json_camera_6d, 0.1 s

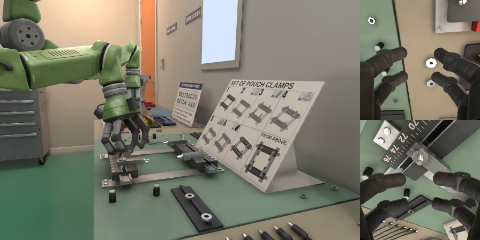R -126 84 625, 26 97 2, 46 -14 87, 30, tips 18 -23 130, 18 23 131, -18 22 131, -18 -23 131. L -219 -57 1123, -1 99 17, -25 -17 95, 33, tips 18 25 147, 18 -24 147, -18 -24 146, -18 25 147. Base. Camera 273, 1 -98 -18
{"right": {"position": [-0.126, 0.084, 0.625], "rotation": [-0.849, 0.213, 0.484, 0.463, -0.144, 0.875], "gripper": 0.030, "thumb": [0.018, -0.023, 0.130], "index": [0.018, 0.023, 0.131], "middle": [-0.018, 0.022, 0.131], "ring": [-0.018, -0.023, 0.131]}, "left": {"position": [-0.219, -0.057, 1.123], "rotation": [-0.969, 0.035, -0.246, -0.248, -0.168, 0.954], "gripper": 0.033, "thumb": [0.018, 0.025, 0.147], "index": [0.018, -0.024, 0.147], "middle": [-0.018, -0.024, 0.146], "ring": [-0.018, 0.025, 0.147]}, "base": [0.000, 0.000, 0.000]}

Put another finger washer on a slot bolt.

{"right": {"position": [-0.080, 0.087, 0.597], "rotation": [-0.787, 0.183, 0.589, 0.574, -0.129, 0.808], "gripper": 0.030, "thumb": [0.018, -0.023, 0.130], "index": [0.018, 0.023, 0.130], "middle": [-0.018, 0.022, 0.131], "ring": [-0.018, -0.023, 0.131]}, "left": {"position": [-0.218, -0.057, 1.123], "rotation": [-0.969, 0.034, -0.246, -0.248, -0.169, 0.954], "gripper": 0.034, "thumb": [0.018, 0.025, 0.147], "index": [0.018, -0.025, 0.147], "middle": [-0.018, -0.024, 0.147], "ring": [-0.018, 0.024, 0.147]}, "base": [0.000, 0.000, 0.000]}
